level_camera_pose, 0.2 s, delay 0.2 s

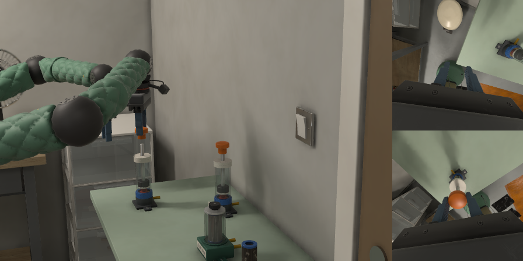R -182 472 1841, 1 100 0, -13 0 -99, 39. L -321 541 2025, 0 100 0, 40 0 -92, 38. Camera 724, -1 25 97, 100 2 0
R455618710501600500487500401039 L420635756500600500540500408038

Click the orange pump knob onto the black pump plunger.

R455619710500600500487500401001
